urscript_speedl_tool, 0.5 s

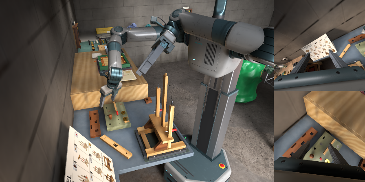R -207 637 966, -32 89 33, 68 -2 73, 82. L 10 289 647, -61 63 -47, -17 48 86, 84. Base. Camera 759, -1 50 86, 100 3 0

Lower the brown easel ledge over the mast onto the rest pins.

speedl(in_tool([-0.091, -0.137, -0.066, -0.10, -0.46, 0.48]), a=5) # right
rq_move(92) # right
speedl(in_tool([-0.001, -0.001, 0.000, 0.00, 0.00, 0.00]), a=5) # left
rq_move(89) # left
set_base([0.000, 0.000, 0.000])
